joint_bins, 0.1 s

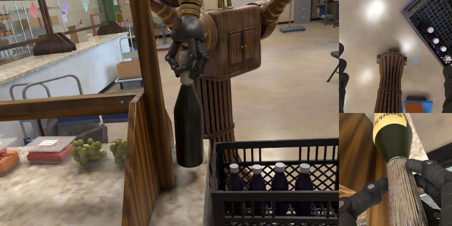R joints -11 129 85 -74 71 163, 524 -655 1238, 16 -38 -91, 95 32 4, 26, tips 0 -15 140, 23 22 145, 0 28 147, -23 1 137. L joints 114 -20 3 9 -115 112, 668 -6 1310, 0 0 -100, 0 -100 0, 126, tips 0 76 145, 23 -74 147, 0 -74 147, -23 -74 147. Torso joints 753. Camera 1137 -1113 1415, -79 51 -35, 58 81 -13

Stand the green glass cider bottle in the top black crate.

123 132 124 134 125 124 22 128 128 128 128 128 128 128 128 128 128 128 128 128 128 128 128 128 128 255 128 128 128 128 128 128 128 128 128 128 128 128 128
